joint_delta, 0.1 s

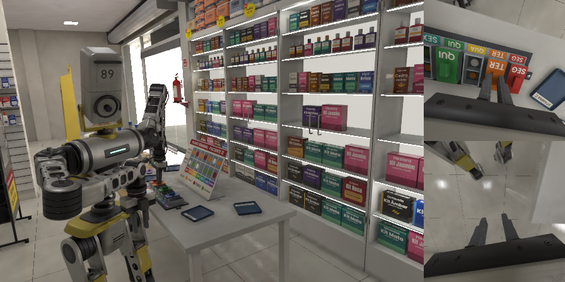R joints 86 30 -95 133 -97 88 119, 266 -68 101, 0 0 -100, 26 96 0, 32. L joints 21 140 -129 133 -3 3 -54, -100 434 53, -9 -4 -99, -87 49 6, 13. Torso joints 473. Base. Camera 983 -721 589, -52 83 -20, 85 52 -5

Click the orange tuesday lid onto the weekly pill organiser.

R499500499500499500501500 L508498494497499498499496 B500500500
